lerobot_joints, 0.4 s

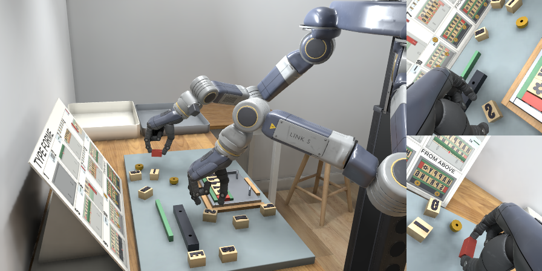R joints 38 46 -67 88 11 -72 46, 612 -197 77, 16 -3 -99, 97 -19 16, 16, tips 15 24 125, 15 66 126, 7 44 66, -9 40 59, -21 40 53. L joints 41 57 -74 91 48 -75 15, 536 136 79, -12 5 -99, -89 43 13, 24, tips 15 -20 124, 15 -74 125, 6 -44 74, -10 -40 66, -21 -39 59. Torso joints 587. Base. Camera 756 858 518, -25 -90 -35, -97 26 3
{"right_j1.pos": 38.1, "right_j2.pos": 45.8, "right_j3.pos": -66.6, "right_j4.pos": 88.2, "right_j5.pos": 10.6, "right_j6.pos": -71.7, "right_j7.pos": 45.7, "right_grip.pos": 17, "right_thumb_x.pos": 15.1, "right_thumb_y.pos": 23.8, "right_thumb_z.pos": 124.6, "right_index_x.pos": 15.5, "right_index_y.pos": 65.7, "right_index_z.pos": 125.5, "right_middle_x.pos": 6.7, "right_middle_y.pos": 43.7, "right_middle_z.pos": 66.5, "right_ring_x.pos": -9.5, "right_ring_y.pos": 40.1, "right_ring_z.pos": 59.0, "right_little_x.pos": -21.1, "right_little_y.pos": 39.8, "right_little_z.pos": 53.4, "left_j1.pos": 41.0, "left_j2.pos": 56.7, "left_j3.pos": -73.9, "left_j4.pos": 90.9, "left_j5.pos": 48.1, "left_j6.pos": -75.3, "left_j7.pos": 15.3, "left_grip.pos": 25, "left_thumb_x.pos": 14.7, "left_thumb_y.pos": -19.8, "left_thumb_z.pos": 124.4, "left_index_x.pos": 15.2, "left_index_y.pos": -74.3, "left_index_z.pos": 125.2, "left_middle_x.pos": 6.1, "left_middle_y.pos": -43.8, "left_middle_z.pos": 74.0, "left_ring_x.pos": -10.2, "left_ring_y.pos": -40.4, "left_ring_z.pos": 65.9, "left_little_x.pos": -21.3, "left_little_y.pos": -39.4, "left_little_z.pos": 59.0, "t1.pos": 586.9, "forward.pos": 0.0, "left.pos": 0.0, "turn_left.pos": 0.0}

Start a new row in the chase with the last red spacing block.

{"right_j1.pos": 44.4, "right_j2.pos": 34.4, "right_j3.pos": -77.1, "right_j4.pos": 106.5, "right_j5.pos": -2.4, "right_j6.pos": -76.7, "right_j7.pos": 48.6, "right_grip.pos": 1, "right_thumb_x.pos": 16.1, "right_thumb_y.pos": 37.1, "right_thumb_z.pos": 121.7, "right_index_x.pos": 16.9, "right_index_y.pos": 53.6, "right_index_z.pos": 122.4, "right_middle_x.pos": 6.6, "right_middle_y.pos": 43.7, "right_middle_z.pos": 64.0, "right_ring_x.pos": -9.9, "right_ring_y.pos": 41.5, "right_ring_z.pos": 57.0, "right_little_x.pos": -21.2, "right_little_y.pos": 41.2, "right_little_z.pos": 51.4, "left_j1.pos": 41.0, "left_j2.pos": 56.6, "left_j3.pos": -73.9, "left_j4.pos": 90.8, "left_j5.pos": 48.1, "left_j6.pos": -75.3, "left_j7.pos": 15.3, "left_grip.pos": 25, "left_thumb_x.pos": 14.8, "left_thumb_y.pos": -20.2, "left_thumb_z.pos": 124.5, "left_index_x.pos": 15.1, "left_index_y.pos": -74.1, "left_index_z.pos": 125.2, "left_middle_x.pos": 6.5, "left_middle_y.pos": -43.4, "left_middle_z.pos": 74.5, "left_ring_x.pos": -10.3, "left_ring_y.pos": -40.4, "left_ring_z.pos": 65.9, "left_little_x.pos": -21.7, "left_little_y.pos": -39.5, "left_little_z.pos": 58.4, "t1.pos": 587.0, "forward.pos": 0.0, "left.pos": 0.1, "turn_left.pos": 0.0}
